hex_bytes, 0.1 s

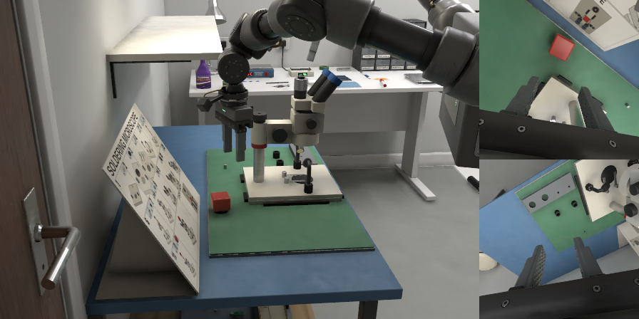R 211 257 1469, -28 95 -11, -14 -15 -98, 42. L -16 422 1110, 0 100 0, -45 0 89, 59. Camera 1360, 0 37 93, 100 1 0

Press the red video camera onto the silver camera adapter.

8008008008008008009D98747E98D28037F78AC75D
